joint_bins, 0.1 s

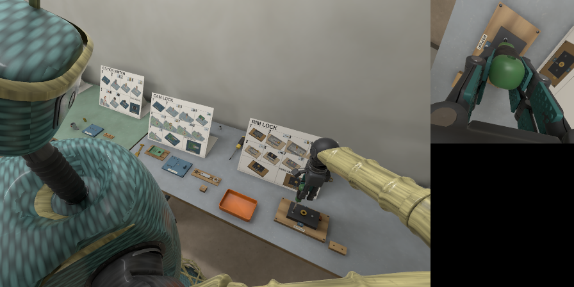R joints 112 36 55 109 102 66 -69, 696 -129 216, -2 -2 -100, 73 68 -3, 31. Torso joints 805. Base. Camera 152 -338 976, 37 60 -71, 83 -56 -3

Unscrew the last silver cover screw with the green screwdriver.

126 128 130 128 126 129 88 49 128 128 128 128
